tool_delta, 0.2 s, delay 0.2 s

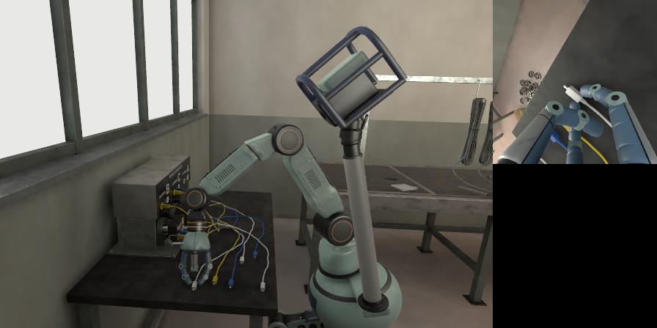R -143 580 826, 2 91 -41, -4 41 91, 28, tips 0 29 103, 17 9 147, -16 9 147. Base. Camera 599, 1 24 97, 100 -3 0

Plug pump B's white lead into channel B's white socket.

R502496502500501503500t500500500i500499500m500500500 B500500500
